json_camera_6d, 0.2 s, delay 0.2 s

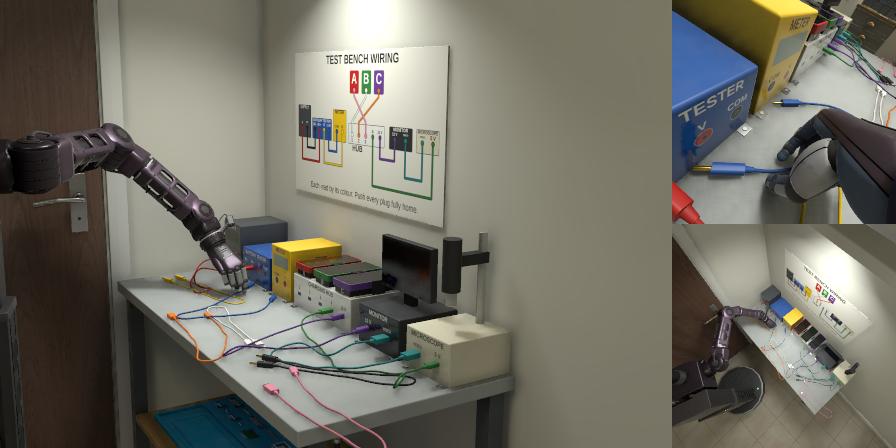R -235 154 1888, 18 88 43, 62 24 -75, 9, tips 12 24 104, 13 54 105, 5 36 61, -8 35 52, -18 32 49. Base. Camera 523, 0 -98 -19
{"arm": {"position": [-0.235, 0.154, 1.888], "rotation": [0.761, -0.407, 0.505, 0.622, 0.237, -0.746], "gripper": 0.009, "thumb": [0.012, 0.024, 0.104], "index": [0.013, 0.054, 0.105], "middle": [0.005, 0.036, 0.061], "ring": [-0.008, 0.035, 0.052], "little": [-0.018, 0.032, 0.049]}, "base": [0.000, 0.000, 0.000]}

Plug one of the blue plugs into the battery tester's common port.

{"arm": {"position": [-0.233, 0.127, 1.887], "rotation": [0.678, -0.429, 0.598, 0.717, 0.201, -0.668], "gripper": 0.012, "thumb": [0.012, 0.022, 0.104], "index": [0.012, 0.056, 0.105], "middle": [0.005, 0.036, 0.063], "ring": [-0.008, 0.035, 0.055], "little": [-0.018, 0.033, 0.049]}, "base": [0.000, 0.000, 0.000]}
